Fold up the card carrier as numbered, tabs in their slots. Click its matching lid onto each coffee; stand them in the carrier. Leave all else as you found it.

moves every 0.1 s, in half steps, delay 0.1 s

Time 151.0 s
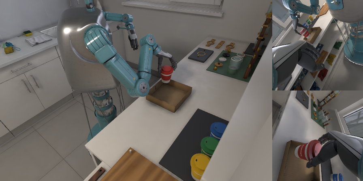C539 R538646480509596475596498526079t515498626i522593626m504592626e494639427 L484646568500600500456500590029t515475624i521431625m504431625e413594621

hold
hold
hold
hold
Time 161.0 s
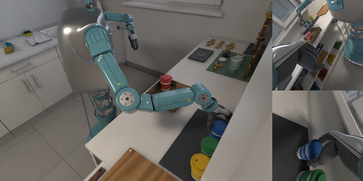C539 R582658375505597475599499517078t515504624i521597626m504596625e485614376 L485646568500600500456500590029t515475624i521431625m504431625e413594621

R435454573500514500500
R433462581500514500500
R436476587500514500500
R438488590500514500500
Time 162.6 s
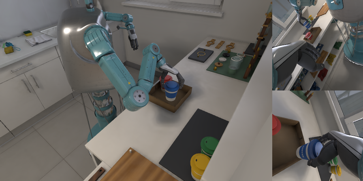C539 R538646439499597474599498486078t515504624i521597626m504596625e494620387 L485646568500600500456500590029t515475624i521431625m504431625e413594621

R473500535502508502500e578406517
R472500537502508502500e573414534
R474498538500506502500e567424545
R471498543500506502500e562432561
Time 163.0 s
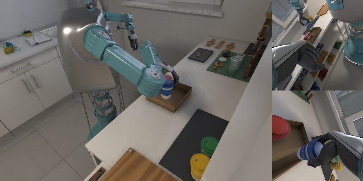C539 R532647446497597475598498482078t515504624i521597626m504596625e510600390 L485646568500600500456500590029t515475624i521431625m504431625e413594621

R459498563502508502500e569428597
R451496576500510500500e566432625
R467496553498508500500e539456591
R488496520500504500500e514480535
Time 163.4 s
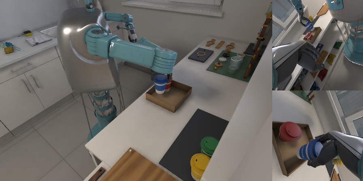C539 R524647458495597475597499476078t515504624i521597626m504596625e524586409 L485646568500600500456500590029t515475624i521431625m504431625e413594621

Re502498502
hold
Rt499508501m501495501
hold
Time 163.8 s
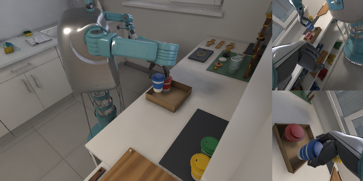C539 R523646461495597475597499474078t515504624i521597626m504596625e526584413 L485646568500600500456500590029t515475624i521431625m504431625e413594621

Rt499510500i499495501m501493500
hold
hold
hold
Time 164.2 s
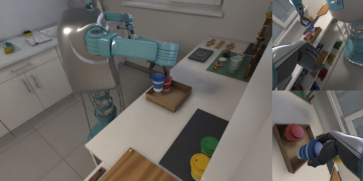C539 R523646461495597475597499475078t515504625i521597626m504596626e526584413 L485646568500600500456500590029t515475624i521431625m504431625e413594621

hold
hold
hold
R498532500e502498511
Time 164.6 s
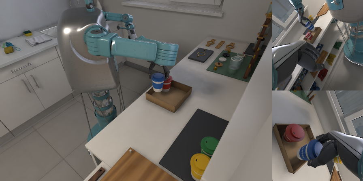C539 R523646461495597475597499475078t515503624i521597626m504596626e526584413 L485646568500600500456500590029t515475624i521431625m504431625e413594621

R498564500e506500523
R500570500e505504527
R502558500e502514519
R500542500e498520510
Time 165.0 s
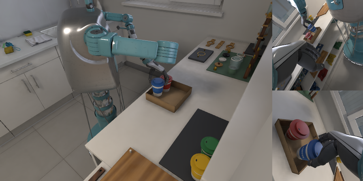C539 R522657461495597474597499475078t515503624i521597626m504596626e527584417 L484646568500600500456500590029t515475624i521431625m504431625e413594621

R500530500e499516506
R500514500
R500504502
hold
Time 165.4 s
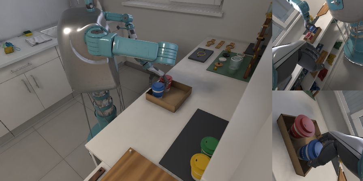C539 R523664461495597475597499475078t515503624i521597626m504595625e527587419 L484646568500600500456500590029t515475624i521431625m504431625e413594621

R500500500
hold
R500502500t500505500i500498500m500497500
Rt500501500i500499500m500499500
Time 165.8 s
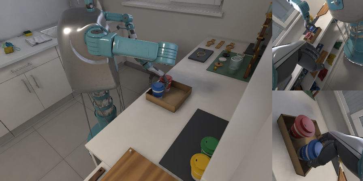C539 R522664461495597475597498475078t514503624i521597626m504596625e527587419 L484646568500600500456500590029t515475624i521431625m504431625e413594621

Rt500499500i500501500m500501500
R500500500t500499500i500502500m500502500
Rt500498500i500503500m500503500
Rt500498500i500503500m500503500
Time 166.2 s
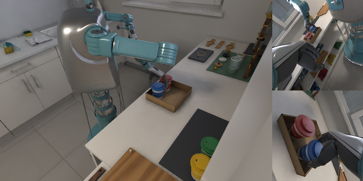C539 R522664461495597475597499475081t514501624i521598626m504597625e526587419 L484646568500600500456500590029t515475624i521431625m504431625e413594621

Rt501490500i500505499m500506500
Ri500504499m500503500
hold
Ri500499500
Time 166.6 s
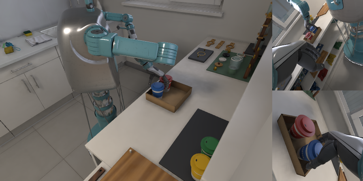C539 R522664461495597475597499475095t515492624i521603625m504602625e526587419 L484646568500600500456500590029t515475624i521431625m504431625e413594621

hold
hold
hold
R501458496t500499500i500501500m500502500
R505424487500498500500e501442476
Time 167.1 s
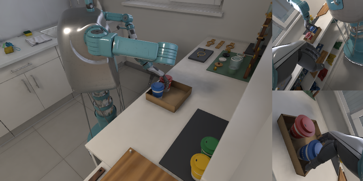C539 R522664461495597475597499475096t515491624i521602625m504602625e526587419 L484646568500600500456500590029t515475624i521431625m504431625e413594621

R519438457500492500500i500501500e491434441
R531478423500488500500e472452403
R539498404500486500500
R539500402500484500500e432488367
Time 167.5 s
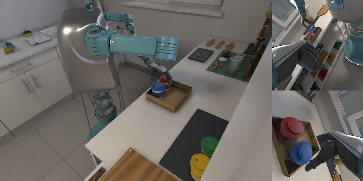C539 R526653452496597475598498479096t515490624i521604625m504604625e524576406 L484646568500600500456500590029t515475624i521431625m504431625e413594621

R539502404500484500500e412510367
R539502404500484500500e394522374
R539502402498486500500e387524391
R540500400498486500500
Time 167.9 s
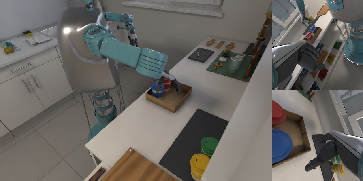C539 R535653432499597475600499491096t515490624i521604625m504604625e506577379 L484646568500600500456500590029t515475624i521431625m504431625e413594621

R540500400498484500500
R539500402500484498500
R539502402500484498500
R539500402500484500500
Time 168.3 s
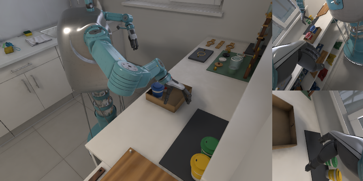C539 R543653411502597474600499502096t515490624i521604625m504604625e484578363 L484646568500600500456500590029t515475624i521431625m504431625e413594621

R539500404500486500500
R539502404500486500500
R539502404500484500500
R539500402500484498500e478504498
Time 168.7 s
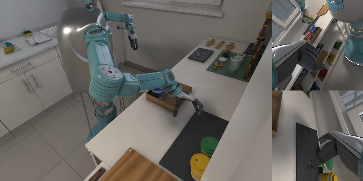C539 R552654390504597475599499513096t515490624i521604625m504604625e471578359 L484646568500600500456500590029t515475624i521431625m504431625e413594621

R539500404500484498500e492504498
R539502404500484500500e506500501
R541502404498484500500
R538500410498486500500
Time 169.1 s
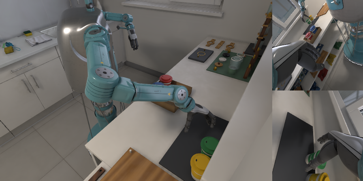C539 R560654369507597476597499524096t515490624i521604625m504604625e469578359 L484646568500600500456500590029t515475624i521431625m504431625e413594621

R524498441498490500500
hold
hold
hold
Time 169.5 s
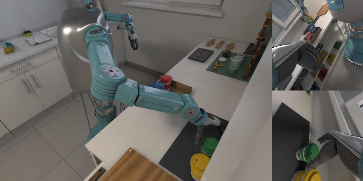C539 R565654357509597476595499531096t515490624i521604625m504604625e473578360 L485646568500600500456500590029t515475624i521431625m504431625e413594621

R500502500
hold
hold
Re494512499 Le500500500
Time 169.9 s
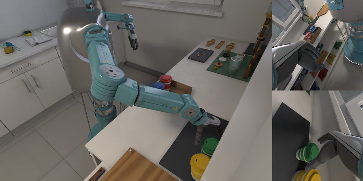C539 R565654357509597476595499531096t515490624i521604625m504604625e473578360 L484646568500600500456500590029t515475624i521431625m504431625e413594621

hold
Re494512501
hold
Re492516498 Le498500500
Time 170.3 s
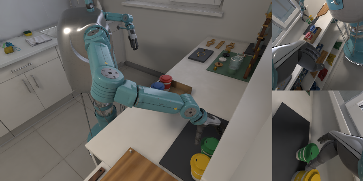C539 R565654357509597476595499531096t515490624i521604625m504604625e472580360 L484646568500600500456500590029t515475624i521431625m504431625e413594621

hold
Re489522502
Re494524501
hold
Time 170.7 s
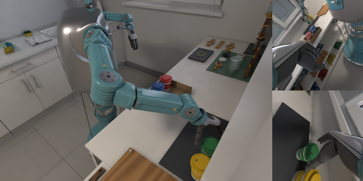C539 R565654357509597475595499531096t515490624i521604625m504604625e471583359 L484646568500600500456500590029t515475624i521431625m504431625e413594621

hold
Re496508501
hold
hold
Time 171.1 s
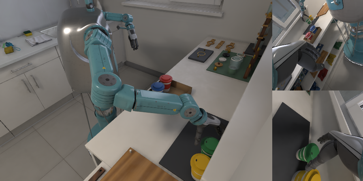C539 R565654357509597476595499531096t515490624i521604625m504604625e470586360 L485646568500600500456500590029t515475624i521431625m504431625e413594621

hold
hold
R511510488500508500500
R518524479500514500500
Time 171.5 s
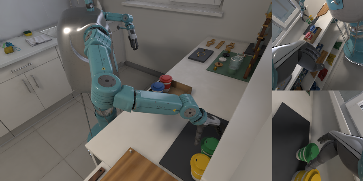C539 R565654357509597476595499530096t515490624i521604625m504604625e470586360 L484646568500600500456500590029t515475624i521431625m504431625e413594621

R515536485500512500500
R507540495
R500526500
hold
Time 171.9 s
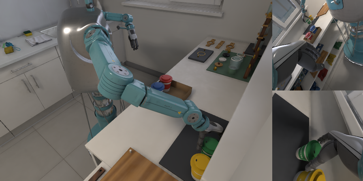C539 R568661354507597475597499524096t515490624i521604625m504604625e479579362 L485646568500600500456500590029t515475624i521431625m504431625e413594621

R500500500
Rt500505501i500498501m500498500
Rt500510501i500492501m500492500
Rt500513500i500489500m500488500
Rt500511500i500489500m500488500
Rt500503500i500498500m500488500
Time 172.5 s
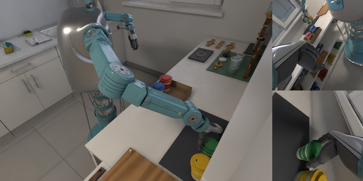C539 R568662354507597475597499524081t515499625i521596626m504596625e480579362 L484646568500600500456500590029t515475624i521431625m504431625e413594621

Rm501500500
Rt499508501i500498501
Rt499513501i500495501m501500500
Ri500494501m500497500
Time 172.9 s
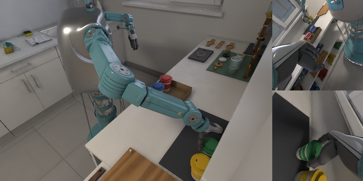C539 R568662354507597475597499524079t516500625i521595626m504594625e480579362 L485646568500600500456500590029t515475624i521431625m504431625e413594621

Rm500496500
hold
Rt501510501
hold
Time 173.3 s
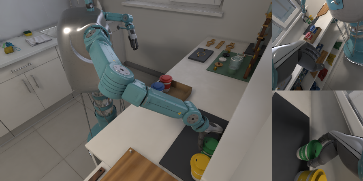C539 R568662354507597475597499524078t515501625i521594626m504594625e480579362 L484646568500600500456500590029t515475624i521431625m504431625e413594621

hold
R496484511
R487468524
R475454546e444518483
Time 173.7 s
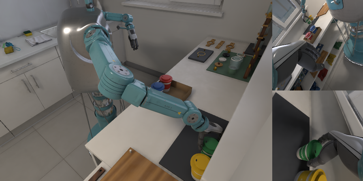C539 R567661355507597475597499524078t516502625i521594626m504594625e478579361 L485646568500600500456500590029t515475624i521431625m504431625e413594621

R464450568e444508485
R462452582500498500500e455498489
R466458589e471496492
R477472595e498498500
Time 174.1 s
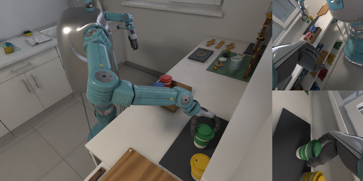C539 R561651368507597475597499524078t516502625i521595626m504594625e467581359 L484646568500600500456500590029t515475624i521431625m504431625e413594621

R490486602
R500492606
R498498607
R498500607
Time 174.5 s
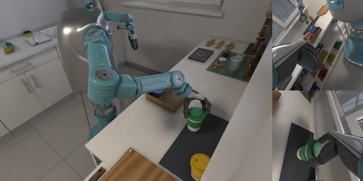C539 R558647389508596475597499525078t516502625i521595626m504594625e471580359 L485646568500600500456500590029t515475624i521431625m504431625e413594621

R500498606
R502498606502498500500
R502496606
R500498606
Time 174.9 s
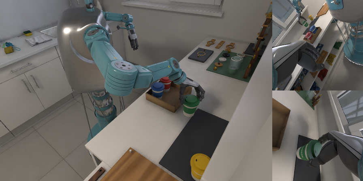C539 R558647411508597475597499525078t516502625i521595626m504594625e485576364 L485646568500600500456500590029t515475624i521431625m504431625e413594621

R500496606
R500496606
R500496606
R498498606500498500500e576490582
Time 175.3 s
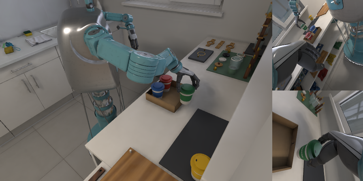C539 R558646434508597476597499525078t516502625i522595626m504594625e503574376 L485646568500600500456500590029t515475624i521431625m504431625e413594621

R500496606
R500496606
R499498600
R498498563
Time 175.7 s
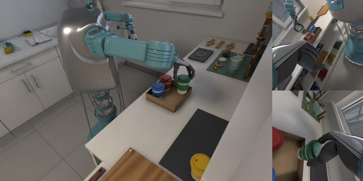C539 R558646453508597475597499526078t516502625i522595626m504594625e518573394 L485646568500600500456500590029t515475624i521431625m504431625e413594621

R500498522
hold
hold
hold
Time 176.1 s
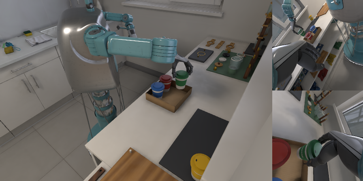C539 R558646465508597475597499526078t516502625i522595626m504594625e522574401 L485646568500600500456500590029t515475624i521431625m504431625e413594621

hold
hold
hold
hold
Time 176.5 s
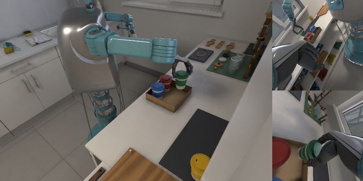C539 R558646464508597476596499526078t516502625i522595626m504594625e522574401 L485646568500600500456500590029t515475624i521431625m504431625e413594621

hold
hold
hold
hold
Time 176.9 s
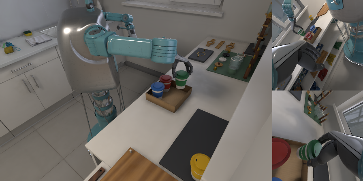C539 R558646464508597476596499526078t516502625i522595626m504594625e522574401 L485646568500600500456500590029t515475624i521431625m504431625e413594621

hold
hold
hold
hold
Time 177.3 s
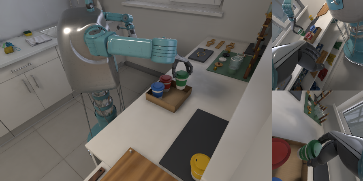C539 R558646464508597476596499526078t516502625i522595626m504594625e522574401 L485646568500600500456500590029t515475624i521431625m504431625e413594621

R500532500
R500562500e506528513
R500572500t499509500e507532518
R500558500e505530517
